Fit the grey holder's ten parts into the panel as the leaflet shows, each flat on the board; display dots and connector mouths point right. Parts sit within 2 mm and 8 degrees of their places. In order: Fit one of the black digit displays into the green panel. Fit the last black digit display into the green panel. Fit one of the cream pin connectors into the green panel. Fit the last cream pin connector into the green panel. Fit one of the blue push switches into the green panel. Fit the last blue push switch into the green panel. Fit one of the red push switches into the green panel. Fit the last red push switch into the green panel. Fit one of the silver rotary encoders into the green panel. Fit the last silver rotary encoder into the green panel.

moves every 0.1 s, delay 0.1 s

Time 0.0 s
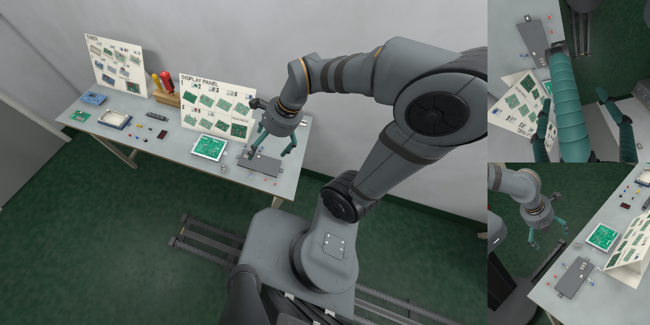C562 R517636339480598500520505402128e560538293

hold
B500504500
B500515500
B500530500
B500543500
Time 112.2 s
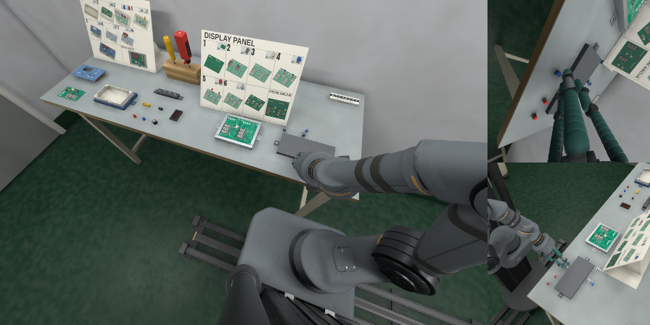C562 R552650334503581559415471545025e572541267

hold
hold
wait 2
R500502502
R501504505
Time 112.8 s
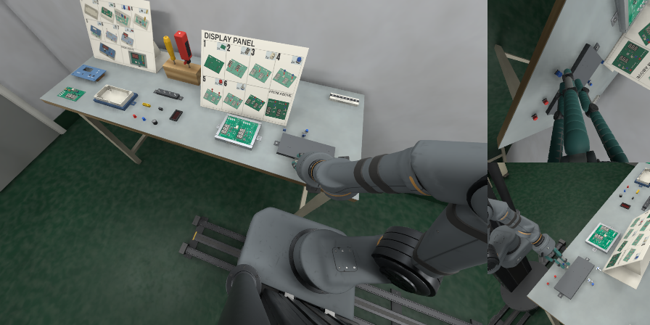C562 R552650334503581559415471545025e572541268

R502506506
R502506505
R501505503
R500503502
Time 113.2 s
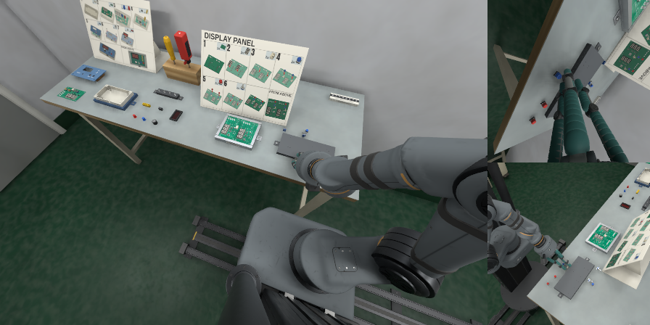C562 R553653336503581559415471545025e570542270

R500502501
R501501500500499500500
hold
R500500500
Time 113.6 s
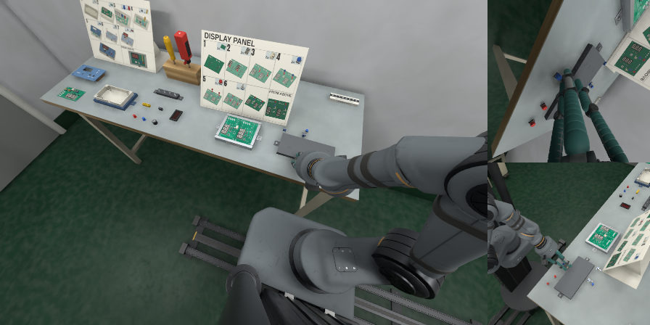C562 R553654337503581559415471544025e570542271

hold
R500500500500500500490
R500500500
hold
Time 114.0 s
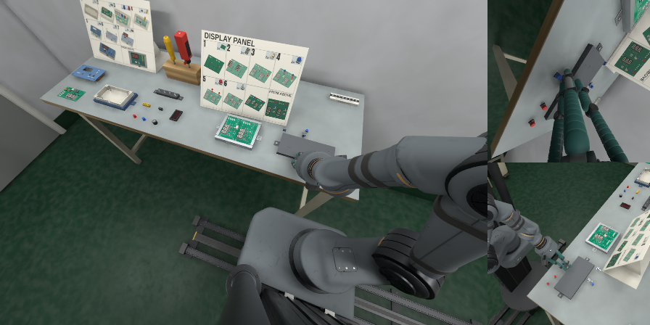C562 R553654337503581559415471544020e570542271

hold
hold
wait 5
R500498500
R500497500
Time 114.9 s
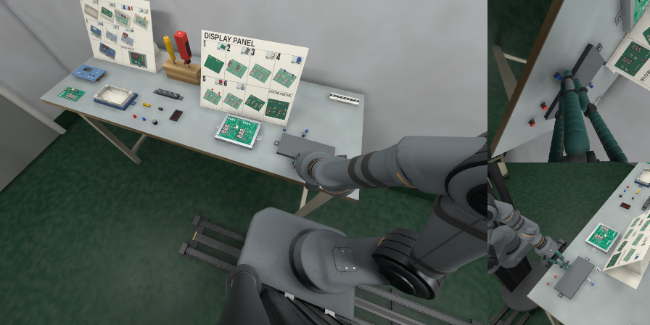C562 R553653337503581559415471544019e570542270

R500495500
R500493500
R499489500
R498485501500502502500
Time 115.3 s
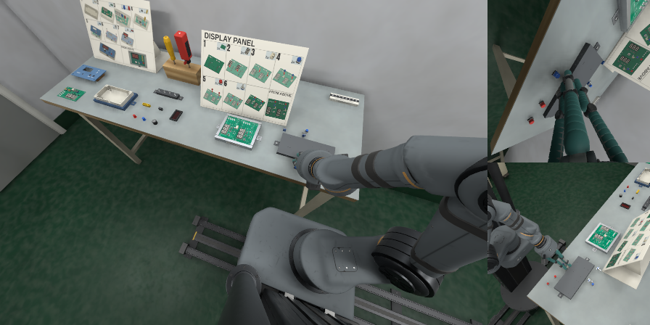C562 R553651336502581559415471544019e572541269

R493480504498507509500
R486476507496513518500
R480478510494518526500
R478483512492521530500
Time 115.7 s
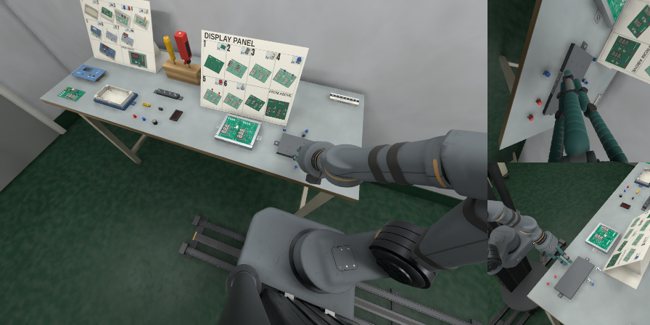C562 R549642338495583556429458556019e580538266

R482488511492519526500
R487494508493514519500
R489496505494512515500
R490497505494511514500
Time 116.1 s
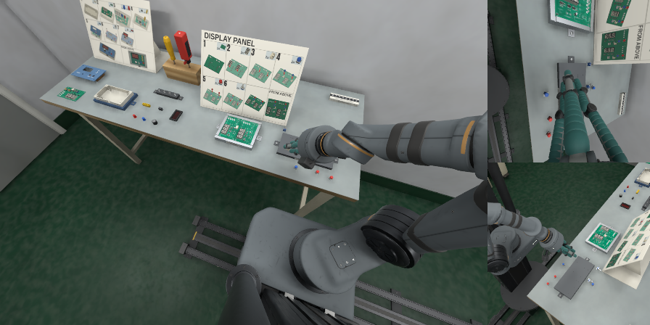C562 R541638342478584550463446576019e583537269

R490497506494511513500
R491499506494511512500
R491499505493510512500
R491499504493509513500
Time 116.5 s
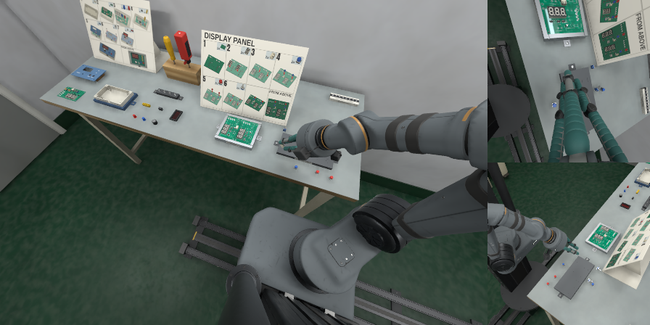C562 R537637345470584546487449585019e581537272

R490499504494509513500
R487498505492512515500
R480500508485517521500
R475502512480521527500e495509525
